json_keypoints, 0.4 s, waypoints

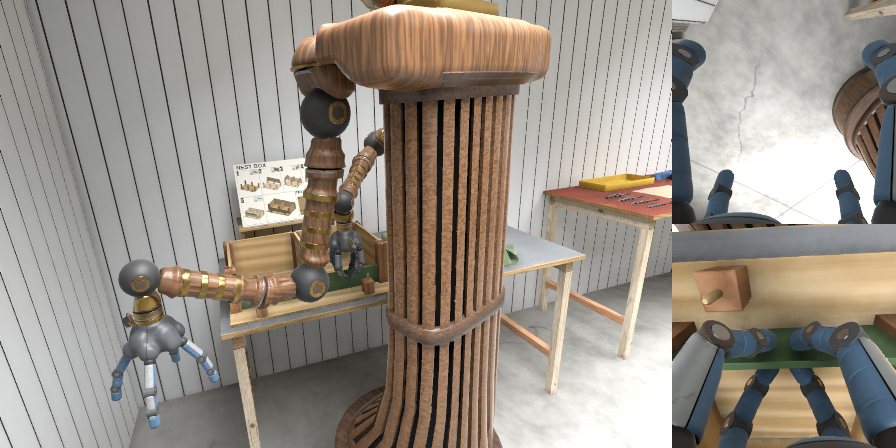R 332 7 75, 1 -1 -100, 93 37 1, 27, tips 0 -24 177, 22 -2 177, -1 23 177, -22 2 177. L 160 721 78, 0 0 -100, 89 -45 0, 195, tips 0 110 179, 110 0 179, 0 -110 179, -110 0 179. Base. Camera -696 828 683, 76 -58 -30, -62 -78 -7
{"right": {"points": [330.9, 8.0, 194.9, 310.0, -1.9, 74.8, 354.2, 15.4, 75.0], "thumb": [0.0, -23.7, 177.5], "index": [22.1, -1.6, 176.8], "middle": [-0.5, 23.4, 177.3], "ring": [-22.5, 1.8, 177.3]}, "left": {"points": [160.5, 720.8, 198.3, 256.4, 672.1, 78.2, 64.4, 769.8, 78.4], "thumb": [0.0, 109.7, 178.9], "index": [109.8, 0.0, 178.8], "middle": [0.0, -109.8, 178.8], "ring": [-109.8, 0.0, 178.8]}, "base": [0.0, 0.0, 0.000]}

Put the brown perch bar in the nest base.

{"right": {"points": [330.2, 8.1, 200.6, 307.1, -2.6, 80.5, 355.7, 16.5, 80.8], "thumb": [0.0, -26.2, 177.9], "index": [26.1, -0.2, 179.0], "middle": [-0.2, 25.7, 178.2], "ring": [-26.6, 0.4, 177.9]}, "left": {"points": [160.4, 720.9, 198.2, 256.3, 672.3, 78.1, 64.4, 770.0, 78.4]}, "base": [0.0, 0.1, 0.000]}
